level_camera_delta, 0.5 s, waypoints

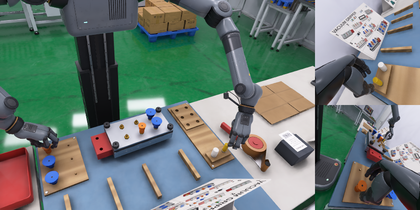R -389 750 528, 1 100 0, 99 -1 12, 45, tips 17 17 123, 26 78 124, 6 77 124, -13 40 66. L 386 713 573, 0 100 0, 22 -1 97, 30, tips 17 -24 124, 26 -70 125, 6 -70 124, -13 -40 67. Base. Camera 821, 6 68 73, 100 -9 0

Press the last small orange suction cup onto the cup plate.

R499526507500500500490t500505500i500495500m500494500r500500500 L500500500t500500499i500501499m500499500r500500500 B500500500
